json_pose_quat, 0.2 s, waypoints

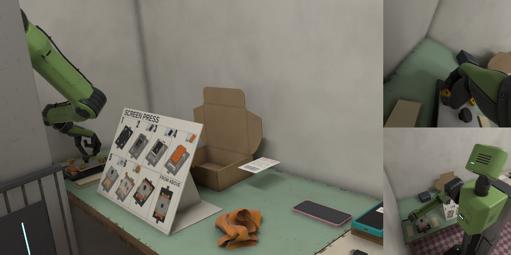R 273 -488 51, -2 -8 -100, -44 -89 8, 17, tips 13 32 123, 24 64 125, 6 65 126, -10 41 58. Base. Camera -1096 344 528, 66 -70 -26, -74 -66 -10
{"arm": {"position": [0.273, -0.488, 0.051], "rotation": [0.041, 0.973, -0.227, -0.003], "gripper": 0.017, "thumb": [0.013, 0.032, 0.123], "index": [0.024, 0.064, 0.125], "middle": [0.006, 0.065, 0.126], "ring": [-0.010, 0.041, 0.058]}, "base": [0.000, 0.000, 0.000]}

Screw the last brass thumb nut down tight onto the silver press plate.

{"arm": {"position": [0.272, -0.489, 0.051], "rotation": [0.031, 0.994, -0.102, 0.001], "gripper": 0.016, "thumb": [0.014, 0.031, 0.123], "index": [0.024, 0.065, 0.125], "middle": [0.006, 0.064, 0.125], "ring": [-0.010, 0.040, 0.059]}}
